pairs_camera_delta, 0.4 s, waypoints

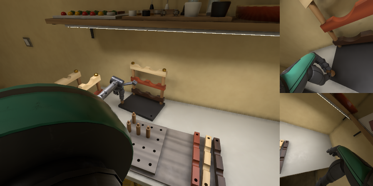R 431 106 181, 1 84 55, 82 -32 47, 96, tips 15 -12 123, 21 106 124, 4 106 125, -13 107 122, -28 104 102. L -128 37 940, 0 82 58, 16 57 -81, 5, tips 15 -34 124, 23 -54 126, 6 -55 125, -10 -42 60, -21 -40 55. Base. Head 56 33. Camera 617, -1 -84 -55

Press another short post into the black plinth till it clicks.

R: position x=+0 y=+0 z=+0 | L: position x=+2 y=+8 z=+6 grip=-5 thumb thumb_x=+0 thumb_y=-3 thumb_z=-1 index index_x=+0 index_y=+2 index_z=+0 middle middle_x=+0 middle_y=+2 middle_z=+0 ring ring_x=+0 ring_y=+0 ring_z=+0 little little_x=+0 little_y=+0 little_z=+0 | base forward=+0 left=+0 turn_left=+0.0
